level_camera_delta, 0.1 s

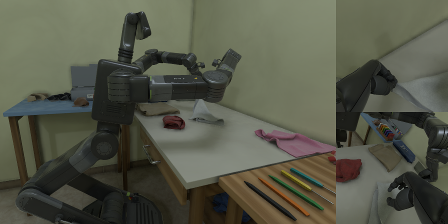R 226 172 1029, -1 100 1, -64 -1 77, 25, tips 13 33 124, 21 61 126, 4 87 126, -12 87 121, -28 90 109. L 227 191 1245, 0 100 0, -84 0 -54, 0, tips 14 -45 123, 21 -49 125, 4 -48 125, -13 -47 122, -28 -49 110. Base. Camera 1139, 1 26 96, 100 -4 0

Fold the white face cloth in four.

R498500496501500498503t501493500i500506500m500494500r500494500l500494501 L501497499500500500500t506472485i497518491m501507496r500500500l500500500 B500500500
